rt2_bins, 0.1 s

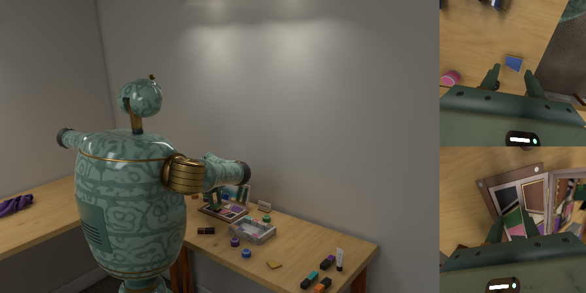R 481 64 37, 5 -4 -100, 100 0 5, 40. L 287 411 45, 0 0 -100, -100 -2 0, 52. Base. Camera -635 -1083 837, 68 67 -31, 68 -73 -7

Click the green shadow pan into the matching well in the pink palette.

0 128 127 126 128 128 128 186 128 128 128 128 128 128 133 128 128 128
